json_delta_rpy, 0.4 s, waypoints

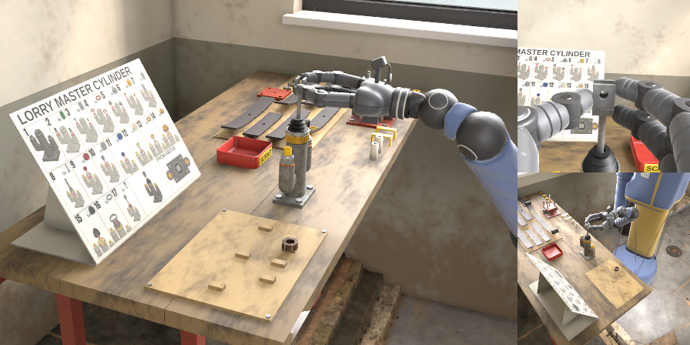R 709 -160 247, 93 -36 2, -36 -93 -1, 17, tips 0 -21 176, 15 19 178, -15 19 178. Base. Camera 775 1106 629, 2 -91 -41, -100 -3 2

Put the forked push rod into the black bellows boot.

{"arm": {"position": {"x": -0.3, "y": 0.1, "z": -11.1}, "grip": 0.02, "thumb": {"thumb_x": 0.0, "thumb_y": 9.3, "thumb_z": -3.2}, "index": {"index_x": 0.0, "index_y": -7.5, "index_z": -2.5}, "middle": {"middle_x": 0.0, "middle_y": -6.4, "middle_z": -2.3}}}
